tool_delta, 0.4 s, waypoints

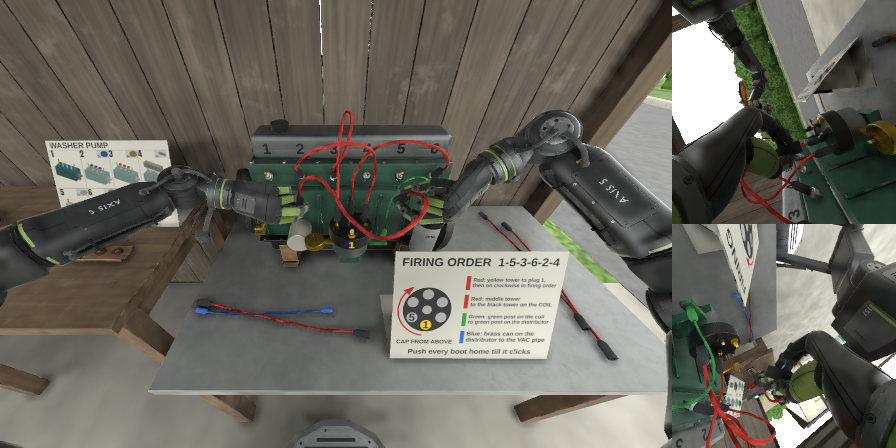R 136 255 363, -86 24 46, -21 64 -74, 13, tips 14 32 124, 23 59 125, 5 61 125, -10 43 56, -22 42 51. L -87 307 411, 66 36 66, -71 3 70, 13, tips 15 -32 124, 23 -59 125, 6 -61 125, -10 -43 56, -22 -42 51. Base. Head 0 41. Camera 676, 0 66 75, 100 0 0

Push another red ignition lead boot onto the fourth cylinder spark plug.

R499501500500500500487t502527489i498487494m500486493r500500500l500500500 L500500499500500500487t505471488i498514495m499512494r500501500l501500500 B497450500
